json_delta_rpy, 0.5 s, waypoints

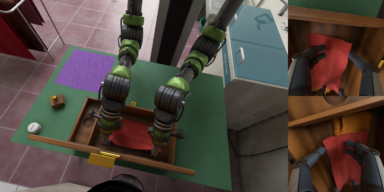R 709 -180 47, 10 -1 -99, -99 12 -10, 52, tips 0 -36 145, 12 33 147, -12 33 147. L 707 -2 46, 10 0 -99, 99 1 10, 53, tips 0 36 146, 12 -34 147, -12 -34 147. Base. Camera 833 -68 651, -48 -3 -88, -20 98 8

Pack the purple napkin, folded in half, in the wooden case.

{"right": {"position": {"x": -3.6, "y": -0.2, "z": 40.7}, "rotation": {"roll": 0.0, "pitch": 0.0, "yaw": -0.5}, "grip": 0.64, "thumb": {"thumb_x": 0.0, "thumb_y": -13.4, "thumb_z": 0.0}, "index": {"index_x": 0.0, "index_y": 15.0, "index_z": -0.1}, "middle": {"middle_x": 0.0, "middle_y": 15.1, "middle_z": -0.1}}, "left": {"position": {"x": -3.4, "y": -0.3, "z": 42.1}, "grip": 0.63, "thumb": {"thumb_x": 0.0, "thumb_y": 12.7, "thumb_z": 0.3}, "index": {"index_x": 0.0, "index_y": -14.9, "index_z": 0.2}, "middle": {"middle_x": 0.0, "middle_y": -14.0, "middle_z": 0.0}}, "base": {"forward": 0.1, "left": -0.1, "turn_left": 0.0}}
